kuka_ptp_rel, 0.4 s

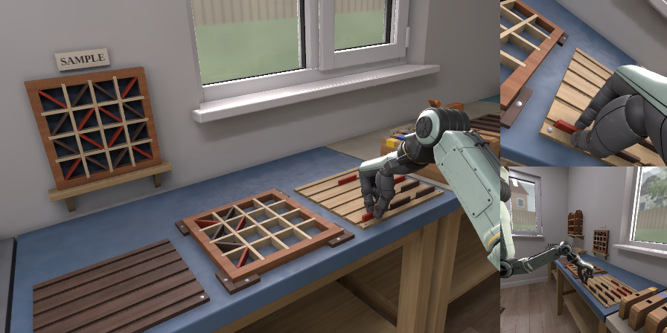R joints 64 0 117 13 -79 -16, 348 -405 26, 6 -3 -100, 69 -72 6, 0, tips 19 43 149, 22 65 151, 8 52 90, -13 48 79. Torso joints 622. Base. Camera 319 378 449, 36 -86 -37, -93 -36 -9

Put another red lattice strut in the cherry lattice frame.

PTP_REL {A1 -1.61, A2 1.19, A3 3.55, A4 -1.99, A5 -4.10, A6 3.41}
SET_thumb({thumb_x 1.2, thumb_y 9.1, thumb_z -2.9})
SET_index({index_x 1.6, index_y -8.7, index_z -3.3})
SET_middle({middle_x 0.0, middle_y -0.4, middle_z -5.5})
SET_ring({ring_x 0.0, ring_y -0.1, ring_z -4.7})
